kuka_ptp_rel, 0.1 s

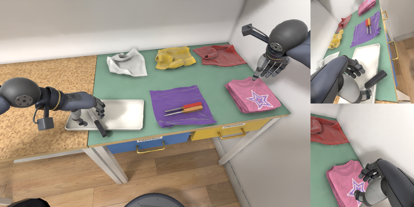R joints 87 55 -83 98 -128 91 -96, 600 -349 958, 0 0 -100, 74 -68 0, 30, tips 15 24 124, 21 69 125, 4 69 126, -12 70 122, -28 72 109. L joints 80 86 -93 131 83 -44 -4, 395 257 881, 0 0 -100, -65 76 0, 43, tips 15 -18 124, 21 -75 125, 4 -76 126, -12 -76 122, -27 -78 109. Torso joints 639. Base. Head 5 52. Camera 125 6 1343, 61 5 -79, 9 -100 0

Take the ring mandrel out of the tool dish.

R: PTP_REL {A1 -0.02, A2 -0.09, A3 -0.02, A4 -0.15, A5 0.00, A6 -0.04, A7 -0.05}
L: PTP_REL {A1 -0.66, A2 -1.03, A3 -0.30, A4 -1.86, A5 1.52, A6 0.56, A7 -1.39}
L: GRIP(35.8)
L: SET_thumb({thumb_x 0.4, thumb_y -5.0, thumb_z 0.0})
L: SET_index({index_x 0.1, index_y 3.3, index_z 0.0})
L: SET_middle({middle_x 0.0, middle_y 5.1, middle_z 0.0})
L: SET_ring({ring_x 0.0, ring_y 4.1, ring_z 0.0})
L: SET_little({little_x 0.1, little_y 3.2, little_z 0.0})
